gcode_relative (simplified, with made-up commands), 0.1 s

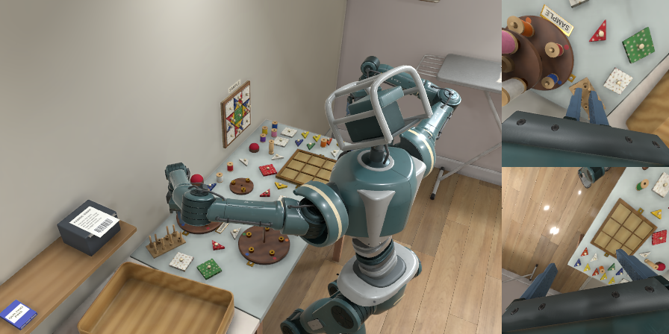R 390 -429 302, 0 1 -100, 42 91 1, 110. L 517 373 125, 0 -1 -100, -67 74 0, 15. Base. Camera -520 916 1241, 61 -50 -61, -64 -77 -1

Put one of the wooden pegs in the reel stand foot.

T2 G91 G1 X0.6 Y3.9 Z-7.0 A0.2 B0.1 C0.6 S14.7
